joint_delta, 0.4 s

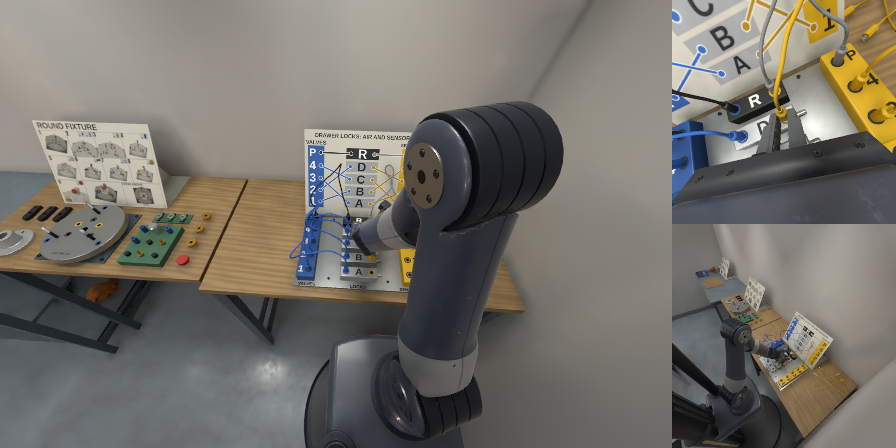R joints -20 27 122 -111 21 135, 480 73 66, 67 -11 -74, -17 -99 0, 13. Torso joints 503. Base. Camera 16 159 663, 63 4 -78, 6 -100 0

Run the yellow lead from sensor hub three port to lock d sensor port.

R501519500461506542487 B500500500
